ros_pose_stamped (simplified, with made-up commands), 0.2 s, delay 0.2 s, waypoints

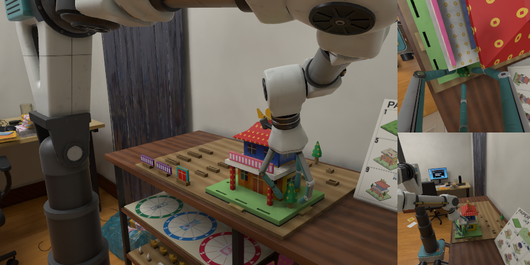R 429 -329 74, 31 8 -95, 67 -72 16, 47, tips 0 -30 199, 26 15 200, -26 15 200. Base. Camera -213 -734 432, 63 74 -26, 76 -65 -4
pose: {position: {x: 0.4291, y: -0.3295, z: 0.0735}, orientation: {x: 0.913, y: 0.373, z: 0.163, w: 0.023}}
gripper: {position: 0.0470}
thumb: {thumb_x: 0.0000, thumb_y: -0.0303, thumb_z: 0.1995}
index: {index_x: 0.0258, index_y: 0.0147, index_z: 0.2000}
middle: {middle_x: -0.0259, middle_y: 0.0146, middle_z: 0.1999}
base: {forward: 0.0000, left: 0.0000, turn_left: 0.000}

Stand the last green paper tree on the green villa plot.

pose: {position: {x: 0.4008, y: -0.3845, z: 0.1662}, orientation: {x: 0.912, y: 0.375, z: 0.163, w: 0.024}}
gripper: {position: 0.0484}
thumb: {thumb_x: 0.0000, thumb_y: -0.0309, thumb_z: 0.1994}
index: {index_x: 0.0264, index_y: 0.0150, index_z: 0.2000}
middle: {middle_x: -0.0266, middle_y: 0.0158, middle_z: 0.1998}
base: {forward: 0.0001, left: -0.0007, turn_left: 0.000}
